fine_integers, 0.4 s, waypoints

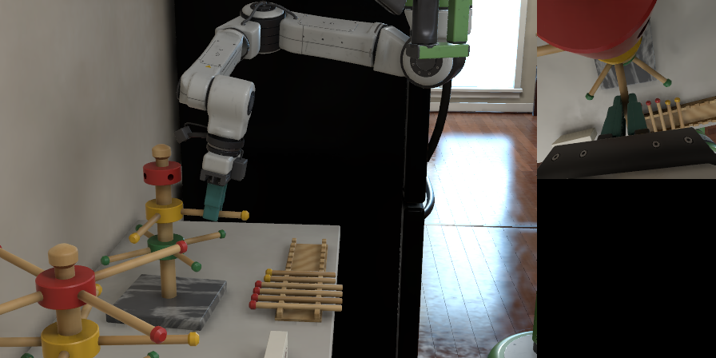R 802 65 205, 18 -9 -98, -43 -90 0, 11. Base. Camera 1017 1441 671, -22 -93 -28, -97 23 -1
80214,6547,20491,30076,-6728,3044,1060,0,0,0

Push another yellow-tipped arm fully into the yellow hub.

79905,6754,20437,30089,-6712,3021,0,20,3,1
